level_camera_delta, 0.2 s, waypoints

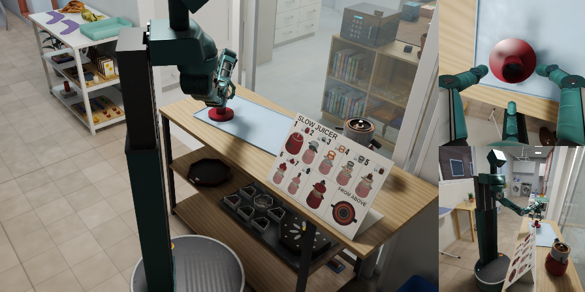R 0 945 1821, 0 100 0, 54 0 -84, 92, tips 0 -54 152, 47 27 152, -47 27 152. Base. Camera 1060, 0 56 83, 100 0 0

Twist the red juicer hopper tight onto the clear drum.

R503513503500501500493t500505500i495498500m505497500
